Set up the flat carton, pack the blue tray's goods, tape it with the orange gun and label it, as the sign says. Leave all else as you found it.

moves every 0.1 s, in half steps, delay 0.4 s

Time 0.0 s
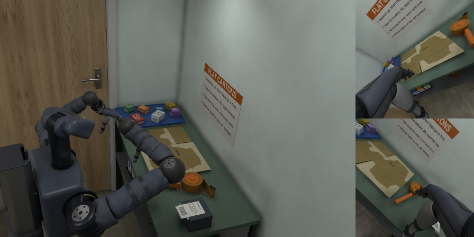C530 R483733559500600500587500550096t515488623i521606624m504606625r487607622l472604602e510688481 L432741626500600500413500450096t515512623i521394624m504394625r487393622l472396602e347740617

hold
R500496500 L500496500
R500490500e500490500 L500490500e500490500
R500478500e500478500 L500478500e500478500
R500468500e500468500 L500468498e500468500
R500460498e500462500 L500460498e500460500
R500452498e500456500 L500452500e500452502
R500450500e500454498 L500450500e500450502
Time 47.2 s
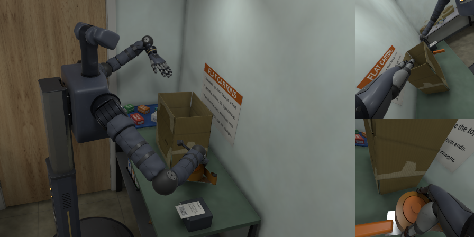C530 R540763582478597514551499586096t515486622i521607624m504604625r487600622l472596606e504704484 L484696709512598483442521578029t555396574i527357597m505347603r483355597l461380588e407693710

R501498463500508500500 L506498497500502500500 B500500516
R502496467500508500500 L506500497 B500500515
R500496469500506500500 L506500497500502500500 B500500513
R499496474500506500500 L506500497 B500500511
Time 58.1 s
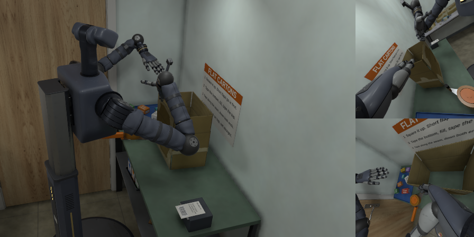C530 R484679634429536560566562542096t515475616i521618617m504618618r487618614l472615594e528703545 L473696714514598484436521574029t555396574i527357597m505347603r483355597l461379588e396694708

R579486444501526526500 Ll500501501
R579496446503526526500 Ll499498497
R578510448503526526500
R574520451505528526500e461524434
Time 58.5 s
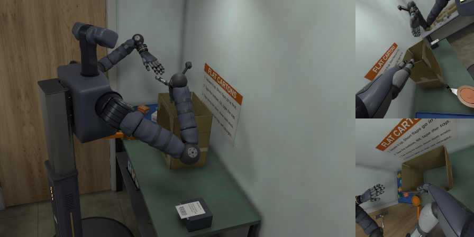C530 R501671621436521574559575530096t515475616i521618617m504618618r487618614l472615594e528702527 L473696714514598484436521574029t555396574i527357597m505347603r483355597l461379588e396694708

R569530456505528526500
R564540461507528525500
R558554464509528525500
R553564469511528524500
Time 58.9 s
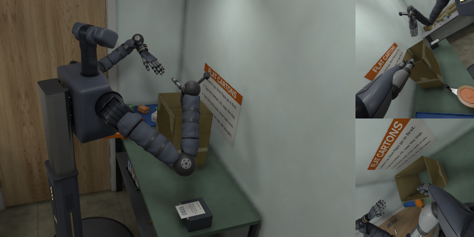C530 R518671610449508586548585520096t515475616i521618617m504618618r487618614l472615594e523703511 L473696714514598484436521574029t555396574i527357597m505347603r483355597l460380588e396694708

R546574475511526524500
R537576479510524522500
R520550488507516513500e458536494
Re484516503 Ll500498497
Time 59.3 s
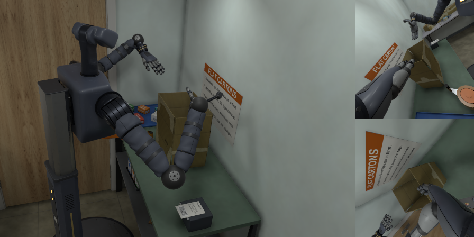C530 R533680602468495595535592517096t515475616i521618617m504618618r487619614l472615594e512710499 L473696714514598484436521574029t555396574i527357597m505347603r483355597l460379588e396694708

R500500502
hold
hold
R498500502 B500500499
